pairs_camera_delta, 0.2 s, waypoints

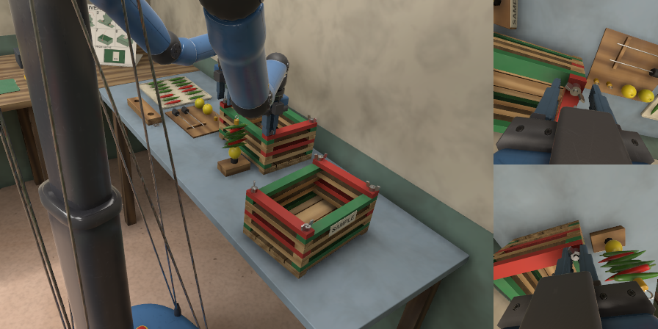R 73 -112 1417, -7 84 54, -88 21 -43, 16. L -78 -245 1597, -7 83 55, -65 -45 61, 50. Base. Camera 843, 7 -83 -55

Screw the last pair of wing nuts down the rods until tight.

R: position x=+0 y=+0 z=+0 rotation rx=+0.0 ry=+0.1 rz=+0.1 grip=-16 | L: position x=+0 y=+0 z=+0 rotation rx=-0.1 ry=+1.5 rz=+1.0 grip=-40 | base forward=+0 left=+0 turn_left=+0.0
